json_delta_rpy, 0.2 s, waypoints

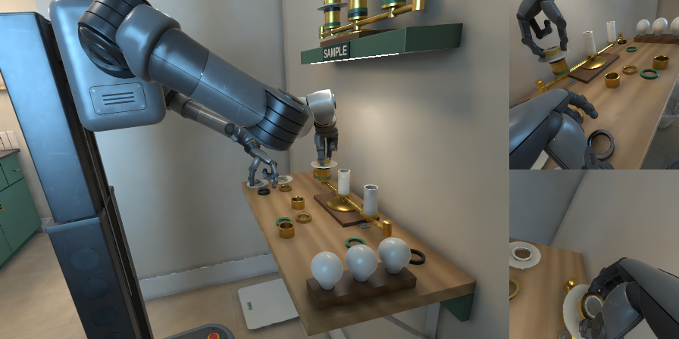R 603 36 124, -1 0 -100, 68 73 -1, 38, tips 17 20 123, 26 75 124, 6 75 124, -13 40 64. L 418 142 34, -27 -30 -91, -79 61 4, 47, tips 16 -3 123, 27 -89 124, 6 -44 75, -13 -40 66. Base. Camera 124 -769 421, 26 91 -33, 95 -31 -9

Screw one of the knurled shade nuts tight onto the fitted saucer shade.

{"right": {"position": {"x": 1.2, "y": 1.2, "z": 0.8}, "rotation": {"roll": 0.1, "pitch": -0.5, "yaw": -25.0}, "grip": 0.24, "thumb": {"thumb_x": 3.3, "thumb_y": 34.2, "thumb_z": -10.9}, "index": {"index_x": -1.0, "index_y": -19.2, "index_z": -4.1}, "middle": {"middle_x": 0.0, "middle_y": -18.2, "middle_z": -5.0}, "ring": {"ring_x": 0.0, "ring_y": 0.0, "ring_z": -3.0}}, "left": {"position": {"x": 0.4, "y": 0.4, "z": -0.2}, "grip": 0.48, "thumb": {"thumb_x": 0.1, "thumb_y": 0.1, "thumb_z": 0.0}, "index": {"index_x": -0.4, "index_y": 0.9, "index_z": -0.1}, "middle": {"middle_x": 0.0, "middle_y": 0.0, "middle_z": 0.1}, "ring": {"ring_x": 0.0, "ring_y": 0.0, "ring_z": 0.1}}}
